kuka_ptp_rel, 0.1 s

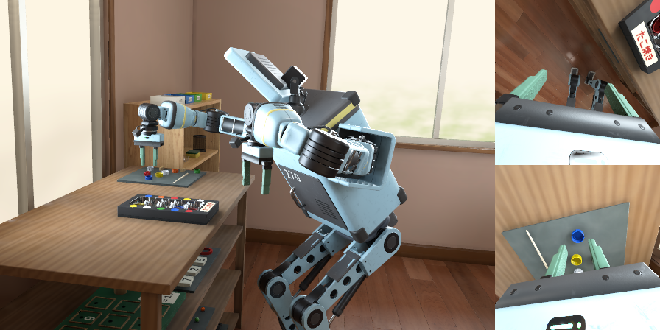R joints 135 76 -90 87 91 -99 -42, 503 -536 80, -1 -1 -100, 81 -59 0, 41. L joints 136 40 -77 131 -72 100 -87, 373 143 132, 1 1 -100, 0 -100 -1, 110. Torso joints 249. Base. Camera 1024 1337 453, -45 -87 -19, -89 45 4

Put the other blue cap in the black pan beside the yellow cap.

R: PTP_REL {A1 -1.19, A2 0.20, A3 -0.23, A4 0.16, A5 -0.24, A6 1.39, A7 -0.06}
